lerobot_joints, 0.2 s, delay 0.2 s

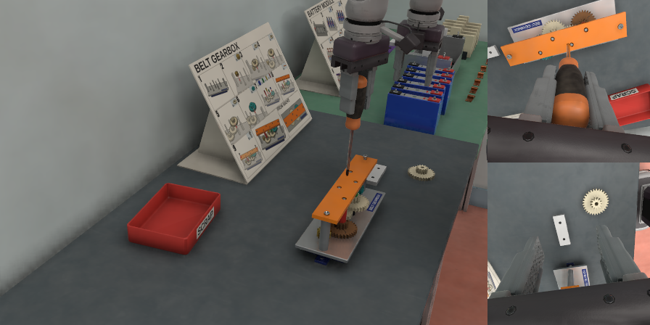R joints 17 9 29 117 0 24 -107, 346 -277 1081, 1 0 -100, -100 0 -1, 60. L joints -20 6 30 103 1 40 -7, 382 72 1134, 0 -1 -100, 43 90 -1, 30. Torso joints 852. Base. Camera 127 1055 1541, 38 -79 -47, -90 -45 2
{"right_j1.pos": 17.1, "right_j2.pos": 9.0, "right_j3.pos": 29.1, "right_j4.pos": 116.9, "right_j5.pos": -0.1, "right_j6.pos": 24.4, "right_j7.pos": -106.8, "right_grip.pos": 64, "left_j1.pos": -19.6, "left_j2.pos": 6.0, "left_j3.pos": 30.2, "left_j4.pos": 103.2, "left_j5.pos": 0.7, "left_j6.pos": 40.5, "left_j7.pos": -6.6, "left_grip.pos": 32, "t1.pos": 852.1, "forward.pos": 0.0, "left.pos": 0.0, "turn_left.pos": 0.0}

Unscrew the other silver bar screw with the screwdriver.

{"right_j1.pos": 17.1, "right_j2.pos": 9.0, "right_j3.pos": 29.1, "right_j4.pos": 116.9, "right_j5.pos": -0.2, "right_j6.pos": 24.4, "right_j7.pos": -106.6, "right_grip.pos": 64, "left_j1.pos": -12.1, "left_j2.pos": 3.8, "left_j3.pos": 30.6, "left_j4.pos": 105.7, "left_j5.pos": 0.0, "left_j6.pos": 39.9, "left_j7.pos": -65.6, "left_grip.pos": 22, "t1.pos": 852.1, "forward.pos": 0.1, "left.pos": -0.1, "turn_left.pos": 0.0}
